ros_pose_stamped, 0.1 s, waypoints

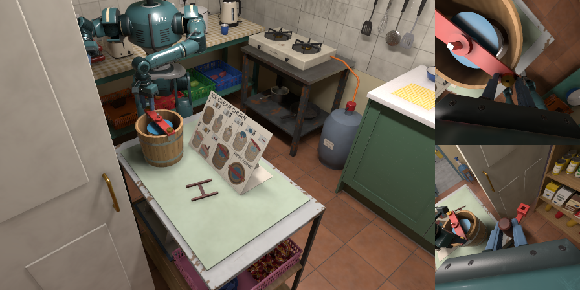R 484 -271 1230, 77 0 -64, 0 -100 0, 21. L 532 -16 1050, 0 0 -100, -53 -85 0, 36. Base. Camera 1768 207 1835, -76 6 -64, 9 100 0
right_pose: {position: {x: 0.4837, y: -0.2707, z: 1.2297}, orientation: {x: 0.905, y: 0.001, z: 0.425, w: 0.000}}
right_gripper: {position: 0.0207}
left_pose: {position: {x: 0.5323, y: -0.0160, z: 1.0504}, orientation: {x: 0.962, y: -0.274, z: -0.001, w: 0.000}}
left_gripper: {position: 0.0357}
base: {forward: 0.0000, left: 0.0000, turn_left: 0.000}

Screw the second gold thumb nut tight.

right_pose: {position: {x: 0.4837, y: -0.2709, z: 1.2297}, orientation: {x: 0.906, y: -0.002, z: 0.424, w: 0.004}}
right_gripper: {position: 0.0005}
left_pose: {position: {x: 0.5323, y: -0.0153, z: 1.0514}, orientation: {x: 0.981, y: -0.196, z: -0.001, w: -0.001}}
base: {forward: 0.0003, left: -0.0005, turn_left: 0.000}
